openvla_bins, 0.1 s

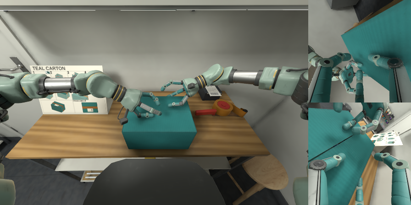R 69 -29 558, -88 40 26, -24 -84 49, 82, tips 0 -47 147, 42 24 146, -44 25 147. L 6 34 473, 81 41 42, -58 66 47, 49, tips 0 32 146, 28 -16 147, -28 -16 146. Base. Head 0 45. Camera 1366, 0 -71 -71

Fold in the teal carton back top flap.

127 122 120 144 118 128 127 128 128 128 128 128 128 128 128 128 130 124 121 126 130 127 99 128 128 128 128 128 128 128 128 128 128 128 128 128 128
